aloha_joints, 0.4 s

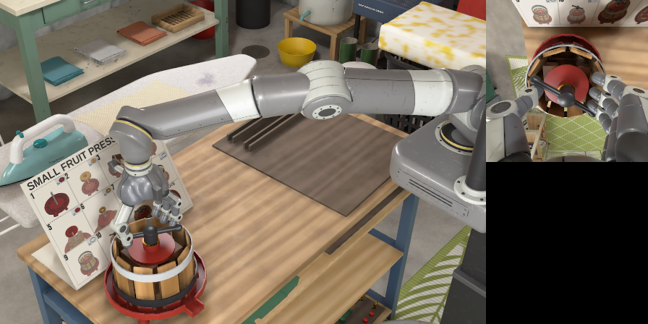R joints -68 72 -31 41 6 86 107, 470 637 207, 0 0 -100, 7 -100 0, 87, tips 0 -57 176, 30 53 178, 0 53 178, -30 54 178. Torso joints 932. Base. Camera -522 1233 1266, 59 -53 -61, -67 -74 0
[-1.185, 1.251, -0.548, 0.722, 0.110, 1.505, 1.875, 0.57, 0.000, -0.057, 0.176, 0.030, 0.053, 0.178, 0.000, 0.053, 0.178, -0.030, 0.054, 0.178, 0.932, 0.000, 0.000, 0.000]

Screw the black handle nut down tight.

[-1.201, 1.245, -0.581, 0.749, 0.144, 1.498, 2.050, 0.56, 0.000, -0.055, 0.176, 0.030, 0.054, 0.178, 0.000, 0.054, 0.178, -0.030, 0.054, 0.178, 0.932, 0.000, 0.000, 0.000]
